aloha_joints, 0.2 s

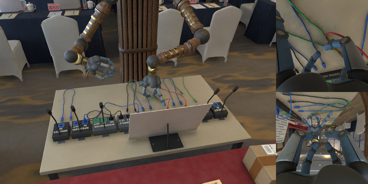R joints 89 36 -76 104 100 -101 -119, 530 -307 223, 0 88 -48, -71 34 62, 37, tips 0 -29 179, 29 0 178, 0 28 178, -29 0 179. L joints 21 62 -102 92 61 -81 10, 593 -40 23, 0 0 -100, -41 91 0, 19, tips 0 19 162, 143 0 160, 0 -19 162, -144 0 159. Torso joints 384. Base. Camera 1771 -372 965, -79 16 -60, 19 98 0
[0.370, 1.084, -1.776, 1.609, 1.070, -1.409, 0.183, 0.09, 0.000, 0.019, 0.162, 0.143, 0.000, 0.160, 0.000, -0.019, 0.162, -0.144, 0.000, 0.159, 1.551, 0.631, -1.322, 1.810, 1.751, -1.758, -2.074, 0.19, 0.000, -0.029, 0.179, 0.029, 0.000, 0.178, 0.000, 0.028, 0.178, -0.029, 0.000, 0.179, 0.384, 0.000, 0.000, 0.000]

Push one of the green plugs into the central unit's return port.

[0.374, 1.051, -1.789, 1.594, 1.030, -1.389, 0.227, 0.04, 0.000, 0.016, 0.160, 0.144, 0.000, 0.160, 0.000, -0.014, 0.159, -0.144, 0.000, 0.160, 1.551, 0.631, -1.322, 1.809, 1.751, -1.758, -2.074, 0.19, 0.000, -0.029, 0.179, 0.029, 0.000, 0.178, 0.000, 0.029, 0.178, -0.029, 0.000, 0.179, 0.384, 0.000, 0.000, 0.000]
